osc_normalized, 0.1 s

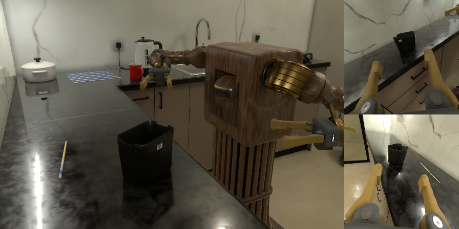R 404 -56 1025, 50 85 -18, 86 -51 -5, 88. L 266 437 1006, 86 -50 -8, -50 -86 -3, 100. Camera 785 910 1301, -39 -85 -35, -91 42 0

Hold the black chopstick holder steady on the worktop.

[0.069, 0.123, 0.018, -0.037, 0.049, -0.070, 0.03, 0.000, 0.000, 0.000, 0.000, 0.000, 0.000, -1.00]
